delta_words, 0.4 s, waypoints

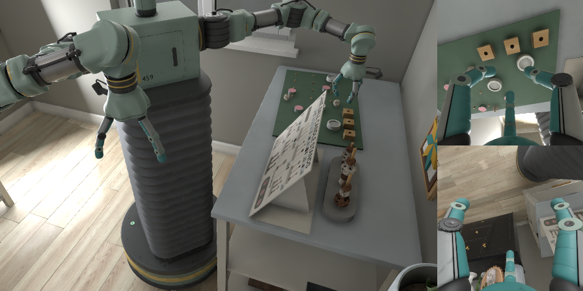R -195 486 585, 0 100 0, 91 0 42, 142, tips 0 -82 147, 71 41 147, -71 41 147. L 518 710 1153, -1 100 0, 2 0 -100, 56, tips 0 36 146, 31 -18 146, -31 -18 147. Base. Camera 857, 0 65 76, 100 0 0

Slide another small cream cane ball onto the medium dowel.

R right 0 tipaway 0 L right 27 down 84 away 138 cw 2 close 1t500500500i500500500m500500500 B500500500
